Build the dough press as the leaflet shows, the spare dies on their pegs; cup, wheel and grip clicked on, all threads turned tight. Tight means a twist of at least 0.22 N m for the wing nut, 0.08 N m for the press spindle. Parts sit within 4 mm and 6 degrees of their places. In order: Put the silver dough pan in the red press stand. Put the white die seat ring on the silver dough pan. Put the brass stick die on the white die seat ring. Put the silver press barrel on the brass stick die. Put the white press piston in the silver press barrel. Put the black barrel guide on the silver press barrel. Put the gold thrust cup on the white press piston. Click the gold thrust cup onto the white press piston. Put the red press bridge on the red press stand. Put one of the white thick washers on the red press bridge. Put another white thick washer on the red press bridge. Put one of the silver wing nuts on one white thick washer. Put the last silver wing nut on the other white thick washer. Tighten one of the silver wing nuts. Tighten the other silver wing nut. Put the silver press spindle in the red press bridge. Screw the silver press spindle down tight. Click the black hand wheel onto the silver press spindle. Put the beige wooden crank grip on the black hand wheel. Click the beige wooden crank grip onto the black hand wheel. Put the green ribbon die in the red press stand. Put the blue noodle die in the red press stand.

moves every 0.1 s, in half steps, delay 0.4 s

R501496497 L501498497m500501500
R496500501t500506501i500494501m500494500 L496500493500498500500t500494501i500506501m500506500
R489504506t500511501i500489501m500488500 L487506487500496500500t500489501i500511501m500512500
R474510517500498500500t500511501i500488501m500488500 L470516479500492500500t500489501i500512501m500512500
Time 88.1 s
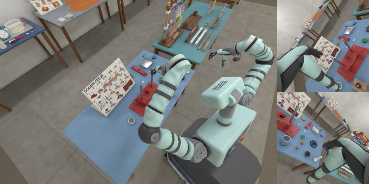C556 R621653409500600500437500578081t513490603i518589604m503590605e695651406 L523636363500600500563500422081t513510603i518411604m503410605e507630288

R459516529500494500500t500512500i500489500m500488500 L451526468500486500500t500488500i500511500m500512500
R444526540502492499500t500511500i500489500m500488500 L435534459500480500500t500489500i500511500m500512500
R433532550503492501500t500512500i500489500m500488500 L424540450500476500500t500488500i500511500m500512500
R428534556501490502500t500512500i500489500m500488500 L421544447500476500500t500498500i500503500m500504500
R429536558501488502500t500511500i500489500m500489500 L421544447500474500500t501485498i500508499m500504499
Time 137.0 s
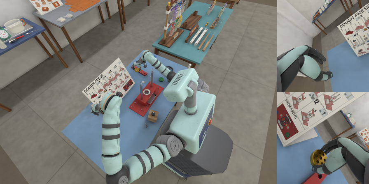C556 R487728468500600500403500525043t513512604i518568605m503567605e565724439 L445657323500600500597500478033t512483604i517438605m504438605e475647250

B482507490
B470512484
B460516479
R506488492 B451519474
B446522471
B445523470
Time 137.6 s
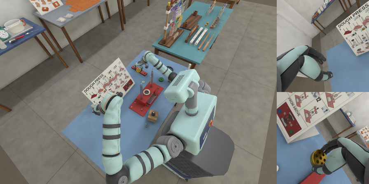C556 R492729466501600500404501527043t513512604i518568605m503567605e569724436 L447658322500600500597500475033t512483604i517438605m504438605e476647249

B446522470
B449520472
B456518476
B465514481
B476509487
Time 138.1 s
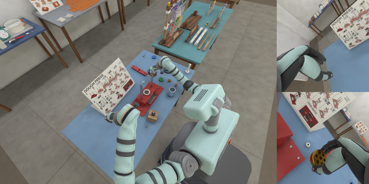C556 R526727449500600500407500537043t513512604i518568605m503567605e597723413 L466657310500600500594501465033t512483604i517438605m504438605e486647236

B489505494
hold
hold
hold
hold
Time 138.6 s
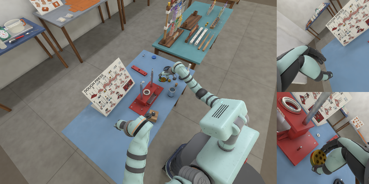C556 R547727435500600500410500544043t513512604i518568605m503567605e617723392 L477657301500600501591501458033t512483604i517438605m504438605e492647225

hold
hold
hold
hold
hold
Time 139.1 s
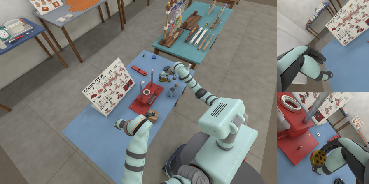C556 R547728435500600500410500544043t513512604i518568605m503567605e618723391 L477657302500600500591500458033t512483604i517438605m504438605e492647225

R498490488
R493486473
R488480451500502500500
R481472431500504500500
R475466413500506500500
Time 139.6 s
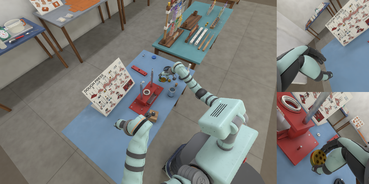C556 R547728435500600500410500544043t513512604i518568605m503567605e618723391 L477658302500600500591500458033t512483604i517438605m504438605e492647225

R471464402500506500500
R458464402498506501500e454496482
R443468412498508501500e437486477
R423478435500508500500
R409488461500508500500
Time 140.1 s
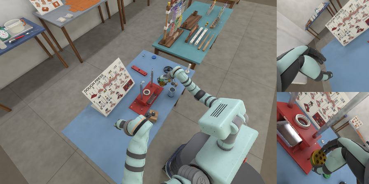C556 R541722418500600500412500548043t513512604i518568605m503567605e615725389 L477657302500600500591500458033t512483604i517438605m504438605e492647225

R407500487500508500500
R413510506501506502500
R437514515501506502500
R462514513
R485514507501502504500
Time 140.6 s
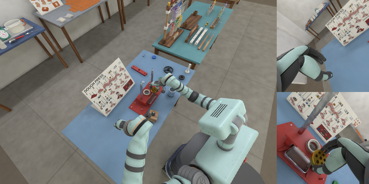C556 R520717400501600500416501554043t513512604i518568605m503567605e599720383 L477658301500600500591500458033t512483604i517438605m504438605e492647225

R499514504
R505508503
R504502501
hold
hold
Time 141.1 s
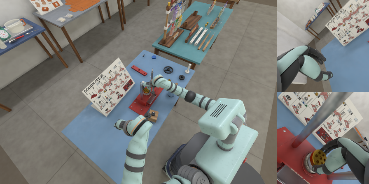C556 R507722403500600500418500558043t513512604i518568605m503567605e590713380 L477658301500600500591500458033t512483604i517438605m504438605e492647225

hold
R504498499498500501500
R506502500
R506502500
R504502499
R504502499
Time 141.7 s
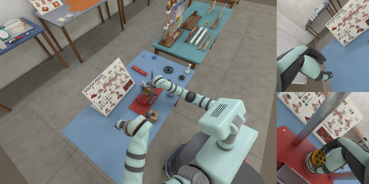C556 R507724403500600500418500558043t513512604i518568605m503567605e591715380 L477658301500600500591500458033t512483604i517438605m504438605e492647225

R504500499
R504500499
hold
hold
hold
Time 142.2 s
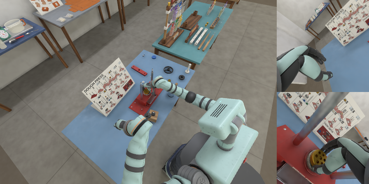C556 R508725403500600499418500558043t513512604i518568605m503567605e592716380 L477658301500600500591500458033t512483604i517438605m504438605e492647225

R502498499t501516497i500490499m500493499
Rt500505500i500497500m500498500
Rt500499500i500501500m500501500
Rt500499500i500502500m500502500
Rt500499500i500502500m500503500
R504496501t500498500i500503500m500503500
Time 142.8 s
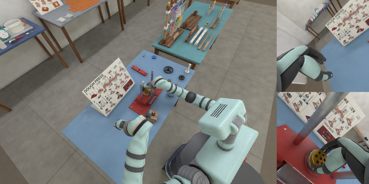C556 R507726403500600500418500558043t513512604i518568605m503567605e592716380 L477657301500600500591500458033t512483604i517438605m504438605e492647225

Rt500494500i500505500m500507501
Rt500489500i499510500m500511500
Rt500487500i499513500m500513500
Ri500509500m500509500
hold
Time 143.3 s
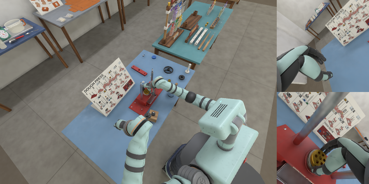C556 R508726403500600500418500558049t513509605i518571605m503570605e592716380 L477658301500600500591500458033t512483604i517438605m504438605e492647225

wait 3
R504494499
R504484499
R504474499
R513466496
R529460492
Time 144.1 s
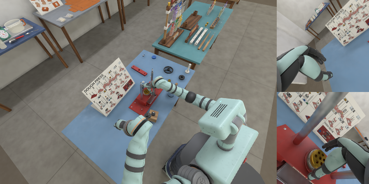C556 R508726403500600499418500558077t513495604i518584605m503584605e592716380 L477658301500600500591500458033t512483604i517438605m504438605e492647225

R557464487
R583470484
R600480489
R608490495
R609500505e572532526
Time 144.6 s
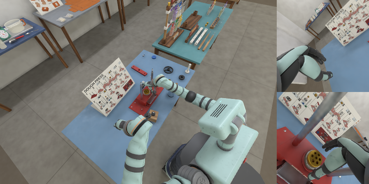C556 R510719402500600500418500558077t513495604i518584605m503584605e592715380 L477658301500600500591500458033t512483604i517438605m504438605e492647225

R610508518e596516541
R606518527e603516535
R599524532e590524516
R582526529e570528502
R563524525e551526493
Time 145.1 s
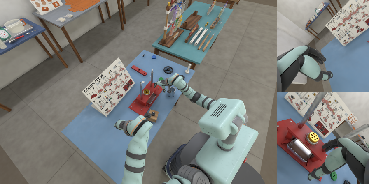C556 R537715400499600500418499558077t513495605i518584605m503584605e607725385 L477658301500600500591500458033t512483604i517438605m504438605e492647225

R541516516e531518492
R522508507501500497500
R510502503
hold
hold
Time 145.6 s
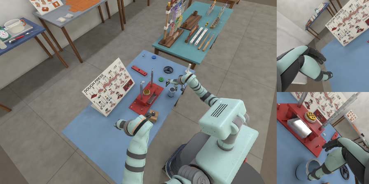C556 R561722408499600500418499558077t513495605i518584605m503584605e630732389 L477657302500600500591500458033t512483604i517438605m504438605e492647225

hold
hold
R502516499t500505500i500495500m500495500
R502536499
R502538499e498536469
R502532499t500504500i500496500m500495500e497530473
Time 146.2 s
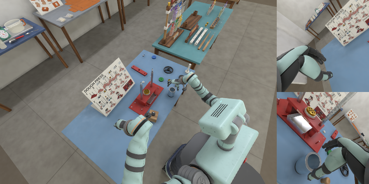C556 R563724409500600500418500558077t513495605i518584605m503584605e632733388 L477657302500600500591500458033t512483604i517438605m504438605e492647225

R502526499t500504500i500496500m500495500e500522481
R502518499t500505500i500496500m500495500e500516487
R502510499t500504500i500496500m500495500
R501504497t500504500i500496500m500495500
Rt500504500i500496500m500495500
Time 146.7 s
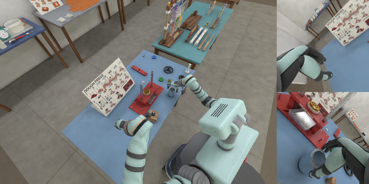C556 R563732409500600500418500558066t513500605i518579606m503578605e633739383 L477657302500600500591500458033t512483604i517438605m504438605e492647225

R502498499t500504500i500496500m501500500
Rt500499500i500499500
Rt501517499i499490500m500494499
Rt502535493i499479497m500487498
Rt504547484i499470493m500482496
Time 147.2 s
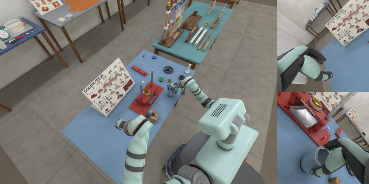C556 R563736409500600500418500558053t513506605i518572605m503571605e633742381 L477657302500600500591500458033t512483604i517438605m504438605e492647225

hold
Rt505546482i499468491m501481495
Rt505546483
hold
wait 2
Rt502525495i499483497m500491498
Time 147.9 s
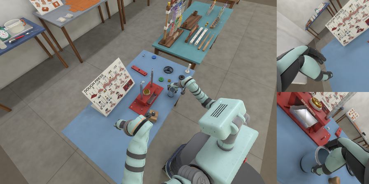C556 R563736410500600500418500558049t513509605i518570606m503570605e633742381 L477657302500600500591500458033t512483604i517438605m504438605e492647225

Rt500501500i500500501m500499500
Rt500499500i500501500m500501500
Rt500499500i500502500m500502500
Rt500499500i500502500m500502500
Rt500499500i500503500m500503500
Rt500491499i500508500m500508500
Rt500489499i500512499m500513500
Ri500511499m501512500
Rt500495500m501506499
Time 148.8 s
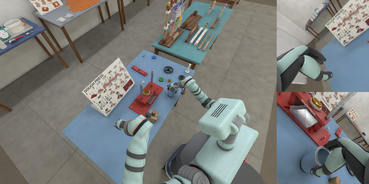C556 R563736410500600500418500558055t513505605i518573606m503572605e633742381 L477657302500600500591500458033t512483604i517438605m504438605e492647225

Rt500499500i500501500m500500499
Rt500500501i500497501m500498500
hold
R501494497t500501500
R501490497t500501500
R502484499
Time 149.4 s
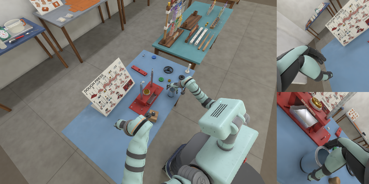C556 R563736410500600500418500558079t513494604i518586605m504585605e633742381 L477657302500600500591500458033t512483604i517438605m504438605e492647225

R502470499
R504456499
R504450499
R501456497498500501500e490472520
R501470497
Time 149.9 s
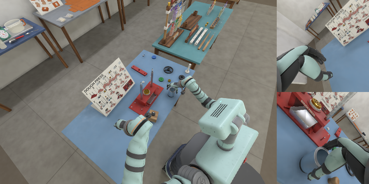C556 R563734409500600500418500558076t513495604i518583606m503584605e633741382 L477657302500600500591500458033t512483604i517438605m504438605e492647225

R502486499
hold
hold
hold
R501518497t500503500i500499499m500497500
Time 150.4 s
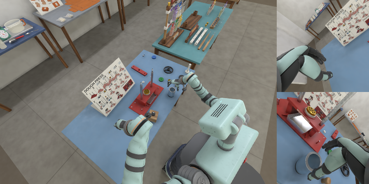C556 R563724409500600500418500558076t513495604i518583606m503584605e632733388 L477657302500600500591500458033t512483604i517438605m504438605e492647225

R501536497t500505500i500497499m500495500
R502538499i500497500m500495500
R502532499t500504500i500495500m500495500e497530472
R501524497503500501500t500505500i500494500m500495500
R501518497t500505500i500496500m500495500
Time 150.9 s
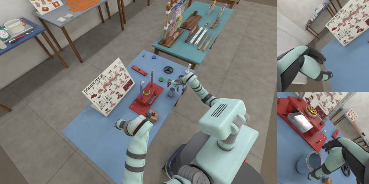C556 R563727409500600499418500558073t513496605i518582606m503582605e632735387 L477657301500600500591500458033t512483604i517438605m504438605e492647225

R502512499t500505500i500495500m500495500
R502504499t500504500i500495500m500495500
Rt500504500m500495500
R501498497t500504500i500495500m500495500
Rt500508500i500495500m500497500
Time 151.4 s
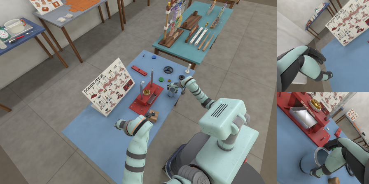C556 R563735409500600500418499558059t513504605i518575605m503575605e633742380 L477657301500600500591500458033t512483604i517438605m504438605e492647225

Rt502527496i499483498m500492498
Rt504543488i499473495m500486497
Rt505546484i499470492m500484496
Rt505547483i499468491m501482496
hold
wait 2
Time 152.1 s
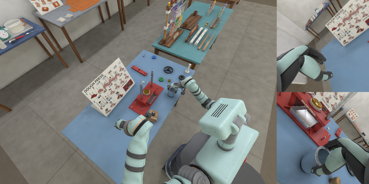C556 R563736409500600500418499558049t513508605i518570605m503570605e633742380 L477657301500600500591500458033t512483604i517438605m504438605e492647225

R502486499
R502472499
R502454499
R504442499
R501452497e487472523
R496468495
R484470491
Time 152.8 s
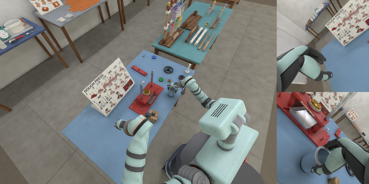C556 R563733409500600500418500558049t513509605i518570605m503570605e633741381 L477658302500600500591500458033t512483604i517438605m504438605e492647225

R470464485
R451454479e460452524
R433442472e448436528
R425436471
R417438473
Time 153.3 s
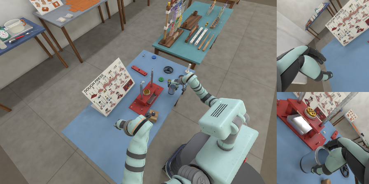C556 R561723409500600500418499558049t513509605i518570605m503570605e630733388 L477657302500600500591500458033t512483604i517438605m504438605e492647225

R410444478
R403452482e406460471
R399468490
R400482498
R411496505
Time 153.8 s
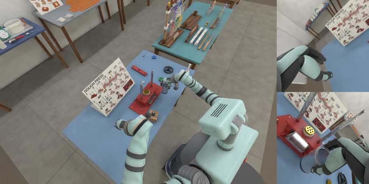C556 R542709402500600500418500558049t513509605i518570605m503570605e614716394 L477657302500600500591500458033t512483604i517438605m504438605e492647225

R429506509
R455510509
R475510506
R491510503
R500510500
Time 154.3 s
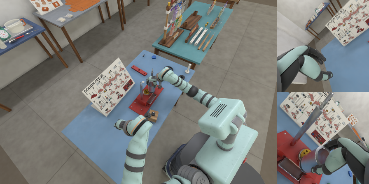C556 R515703401501600500418501558049t513509605i518570605m503570605e592704385 L476658301500600500591500458033t512483604i517438605m504438605e492647225

R504506499
R504502499
hold
hold
hold
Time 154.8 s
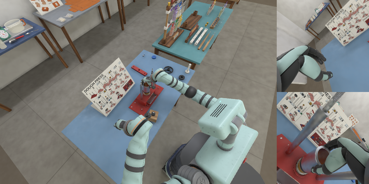C556 R507707403500600500418500558049t513509605i518570605m503570605e588703383 L477658301500600500591500458033t512483604i517438605m504438605e492647225

R506498498
R508500499497500499500
R506500500
R504500499
R504502499
R504502499
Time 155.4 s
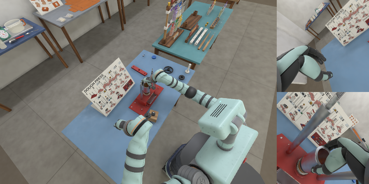C556 R507708403500600500418499557049t513509605i518570605m503570605e589704383 L477658301500600500591500458033t512483604i517438605m504438605e492647225

R504502499t503546482
R504502499
R504502499
R504502499
hold
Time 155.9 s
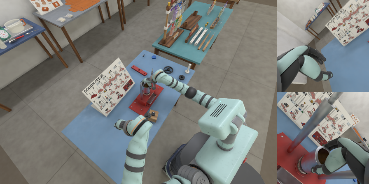C556 R508710403500600499418501558049t513509605i518570605m503570605e589705383 L477658301500600500591500458033t512483604i517438605m504438605e492647225

hold
hold
hold
R504498501t503525496i499483498m501490499
Rt501500500i500499500m500499500
